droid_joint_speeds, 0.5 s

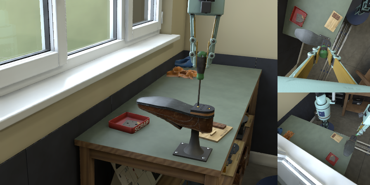R joints -45 38 88 0 53 -43, 631 594 1145, 0 1 -100, -100 4 0, 31. Torso joints 213. Base. Camera 692 1876 1429, 12 -94 -31, -99 -13 2

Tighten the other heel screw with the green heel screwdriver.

[0.00, 0.00, 0.00, 0.01, 0.01, -1.51, 1.00, 0.000, 0.000, 0.000, 0.000]
